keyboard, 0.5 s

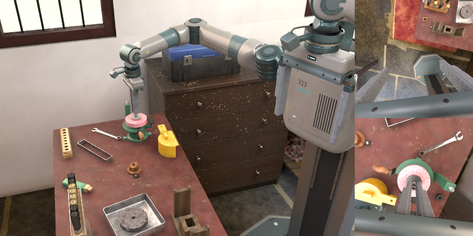R -192 830 1418, 0 100 0, -43 0 90, 11. L 268 426 672, 0 100 0, -61 0 79, 128. Base. Camera 972, -1 52 85, 100 1 0

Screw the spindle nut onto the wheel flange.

R> w1 x11
